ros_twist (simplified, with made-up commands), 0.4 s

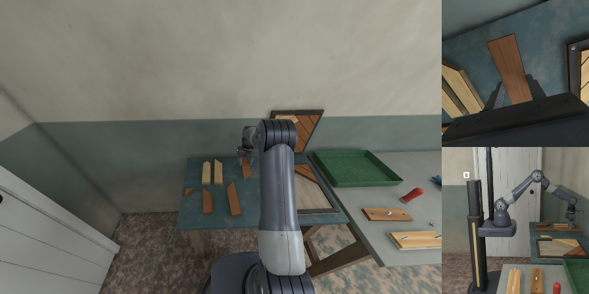R 623 -24 73, 0 0 -100, -1 -100 0, 49. Base. Camera 26 150 733, 75 -3 -66, -4 -100 0

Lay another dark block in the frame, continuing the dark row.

twist: {linear: {x: -0.077, y: -0.236, z: 0.017}, angular: {x: 0.00, y: 0.00, z: 0.55}}
gripper: {position: 0.037}
cmd_vel: {linear: {x: 0.000, y: 0.000}, angular: {z: 0.000}}
